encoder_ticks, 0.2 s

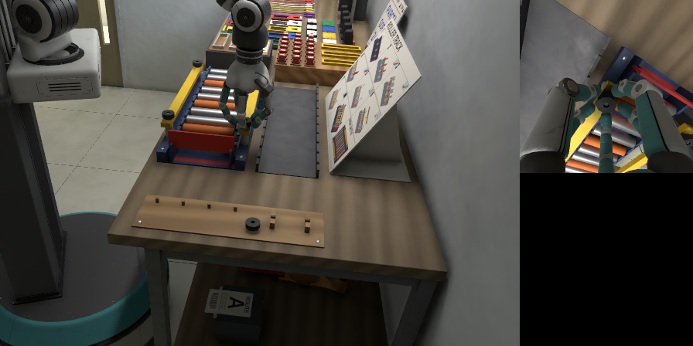R joints 33 25 106 0 50 -168, 492 -281 895, -1 0 -100, -71 70 1, 36, tips 0 -26 146, 25 -8 146, 16 21 146, -16 21 146, -25 -8 146. Torso joints 609. Base. Camera 221 -1242 1425, 26 78 -56, 96 -27 6
2424,2329,3251,2046,2615,133,36,0,-26,146,25,-8,146,16,21,146,-16,21,146,-25,-8,146,609,0,0,2048

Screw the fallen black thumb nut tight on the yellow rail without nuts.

2423,2329,3251,2046,2615,115,37,0,-26,146,24,-8,146,15,21,146,-16,21,146,-25,-8,146,609,0,0,2048
